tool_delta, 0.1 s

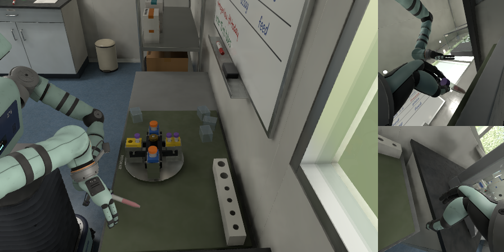R -191 602 402, 0 100 0, 63 0 -77, 60, tips 12 3 105, 17 75 105, 3 75 105. L -239 733 558, 92 1 -39, 19 86 47, 11, tips 13 -27 104, 17 -54 105, 3 -47 104. Base. Camera 801, 2 61 79, 100 -4 0

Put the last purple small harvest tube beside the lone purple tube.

R500500500500500500499t500500500m500500500 L492493516500500500490t503481493i499515495m500503499 B500500500
